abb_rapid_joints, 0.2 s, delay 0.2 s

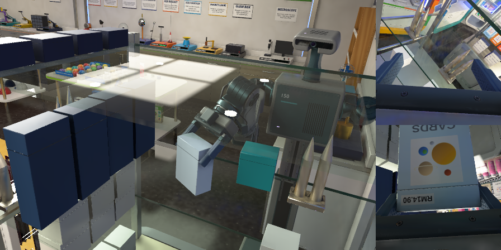R joints 80 -10 54 -30 -93 27, 878 -206 114, 64 -37 -67, 51 86 0, 97. L joints 35 103 101 -113 67 65, 504 695 274, 81 47 -36, 59 -69 42, 110. Torso joints 937. Camera 1505 61 486, -84 -38 -40, -43 90 5
T_ROB_R: MoveAbsJ [80.4,-9.7,54.1,-29.6,-93.1,26.6], vmax, fine, tool0;
T_ROB_R: g_MoveTo 96.6;
T_ROB_L: MoveAbsJ [35.4,103.0,100.5,-113.2,67.0,65.2], vmax, fine, tool0;
T_ROB_L: g_MoveTo 110.0;
Set_torso [937.0];

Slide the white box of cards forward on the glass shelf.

T_ROB_R: MoveAbsJ [70.4,-7.1,81.3,-15.7,-104.4,7.1], vmax, fine, tool0;
T_ROB_R: g_MoveTo 83.8;
T_ROB_L: MoveAbsJ [35.6,102.7,100.5,-113.4,67.2,65.1], vmax, fine, tool0;
